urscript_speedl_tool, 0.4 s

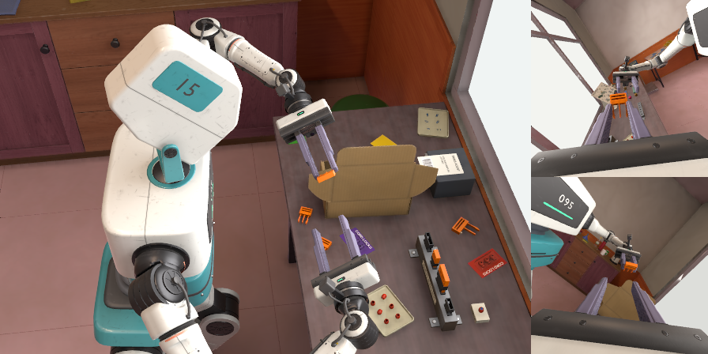R 127 1252 927, -15 7 99, 85 -50 17, 57. L 121 1226 1076, 29 17 -94, -90 40 -20, 33. Base. Camera 2339, -1 76 65, 100 1 0

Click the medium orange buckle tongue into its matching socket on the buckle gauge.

speedl(in_tool([0.000, 0.000, 0.000, 0.00, 0.00, 0.00]), a=5) # right
rq_move(142) # right
speedl(in_tool([-0.030, 0.065, 0.149, -0.01, 0.23, 0.26]), a=5) # left
rq_move(200) # left
set_base([0.000, 0.000, 0.000])
